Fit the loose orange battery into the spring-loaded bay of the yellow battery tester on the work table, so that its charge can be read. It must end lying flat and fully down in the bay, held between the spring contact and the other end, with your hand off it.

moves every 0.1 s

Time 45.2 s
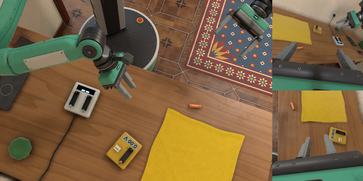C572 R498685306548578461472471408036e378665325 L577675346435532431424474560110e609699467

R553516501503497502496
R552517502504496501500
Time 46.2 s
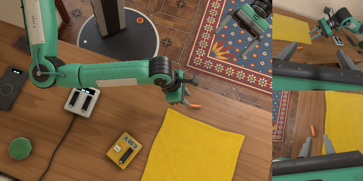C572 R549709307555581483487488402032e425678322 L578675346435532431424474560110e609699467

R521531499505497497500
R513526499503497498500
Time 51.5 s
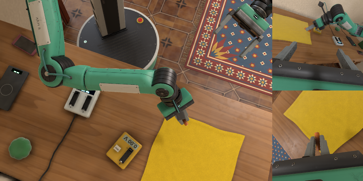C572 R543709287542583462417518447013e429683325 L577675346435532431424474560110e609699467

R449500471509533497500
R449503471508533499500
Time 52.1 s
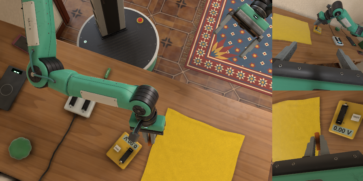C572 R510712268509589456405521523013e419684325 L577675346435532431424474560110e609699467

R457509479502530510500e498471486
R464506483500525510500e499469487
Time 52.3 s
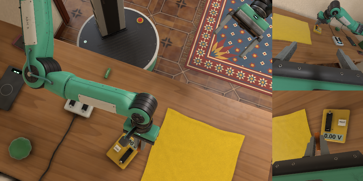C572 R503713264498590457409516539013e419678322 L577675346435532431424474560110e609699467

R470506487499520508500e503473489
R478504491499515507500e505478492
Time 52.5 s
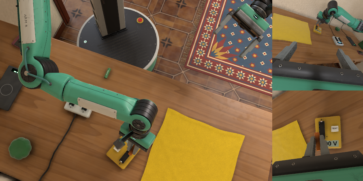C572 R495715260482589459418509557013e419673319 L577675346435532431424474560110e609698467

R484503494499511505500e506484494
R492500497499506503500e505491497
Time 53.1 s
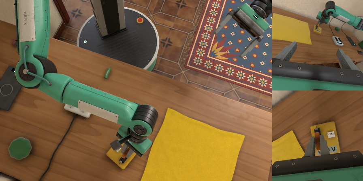C572 R490716258473588460424506565013e419668318 L577675346435532431424474560110e609699467

R495512493507498494500
R495513493506499494500
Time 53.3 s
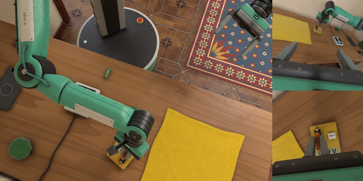C572 R489720256478591465423506564013e418669318 L577675346435532431424474560110e609699467

R498510497504500496500
R499507500
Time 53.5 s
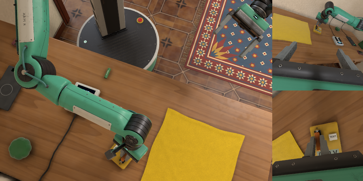C572 R489722256480593468424506565013e418670318 L577675346435532431424474560110e609699467

R499505501
R498503500
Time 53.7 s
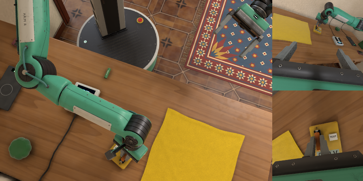C572 R489723256480593468424506565013e418671319 L577675346435532431424474560110e609699467

R498503500499499501500
R498502500495499503500
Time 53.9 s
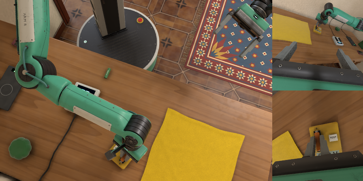C572 R489724255479592467423506564013e418671319 L577675346435532431424474560110e609699467

R499502501492500506500
R500502501490500508500
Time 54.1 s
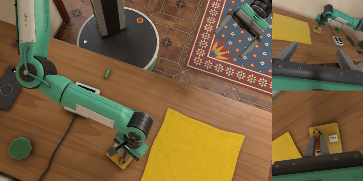C572 R489724255475588461423506564013e418671319 L577675346435532431424474560110e609699467

R500502501490500509500
R499501501493500506500
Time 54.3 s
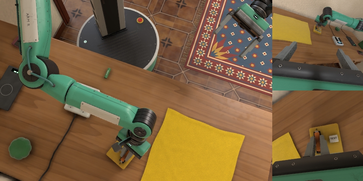C572 R489725256471585456423506563013e420671319 L577675346435532431424474560110e609699467

hold
hold
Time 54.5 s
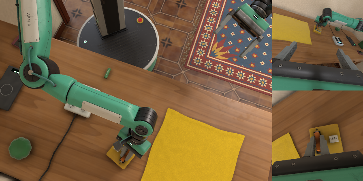C572 R489725256469583454423506563013e421671319 L577675346435532431424474560110e609699467

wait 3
R499500501
hold
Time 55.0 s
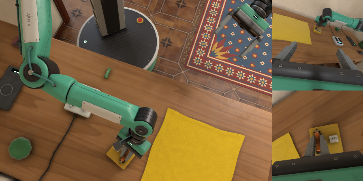C572 R489725256469583454423506563013e420671319 L577675346435532431424474560110e609699467

hold
hold
R500499501500500500510
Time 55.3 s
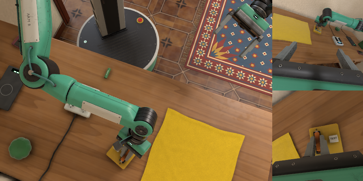C572 R489725256469583454423506563013e421672319 L577675346435532431424474560110e609699467

R500499501500500500508
hold
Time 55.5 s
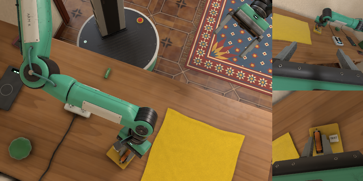C572 R489725256469583454423506563023e421672319 L577675346435532431424474560110e609699467

hold
R499497500
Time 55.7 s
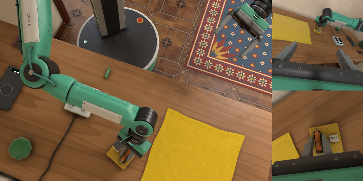C572 R489725256469583454423506563023e421672319 L577675346435532431424474560110e609699467

R498492500
R498489500
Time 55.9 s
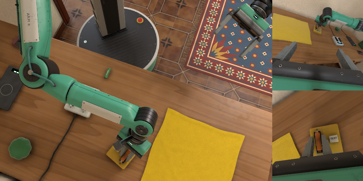C572 R489724256469583454423506563021e421671319 L577675346435532431424474560110e609699467

R499489500
R499493501
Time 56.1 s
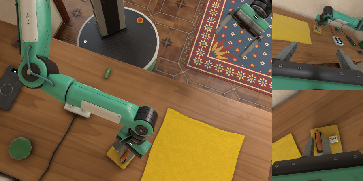C572 R489721255469583454423506563021e420670318 L577675346435532431424474560110e609699467

R499496501
hold
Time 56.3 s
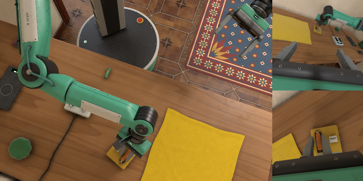C572 R489721256469583454423506563021e420670318 L577675346435532431424474560110e609699467

R499499500500500500486
hold
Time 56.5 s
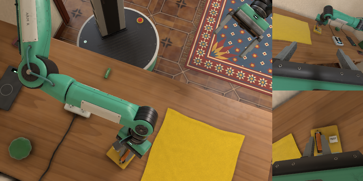C572 R489721255469583454423506563019e420670318 L577675346435532431424474560110e609699467

hold
hold
R499500501
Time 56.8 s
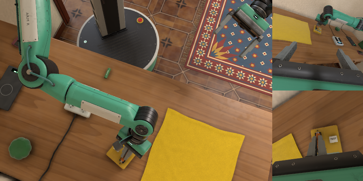C572 R489721255469583454423506563004e420670318 L577675346435532431424474560110e609699467

R499502501
R499505501
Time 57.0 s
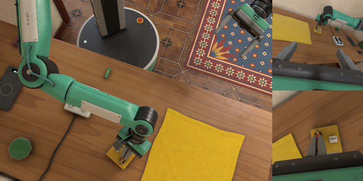C572 R489722256469583454423506563004e420670318 L577675346435532431424474560110e609699467

R499506501
R499505501
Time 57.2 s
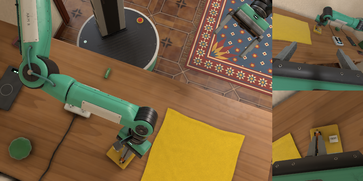C572 R489723256469583454423506563004e421671319 L577675346435532431424474560110e609699467

R499503500
R499503500
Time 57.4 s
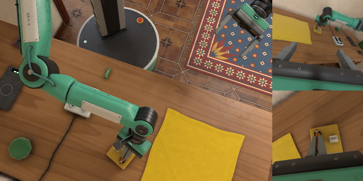C572 R489723256469583454423506563005e421671319 L577675346435532431424474560110e609699467

hold
hold
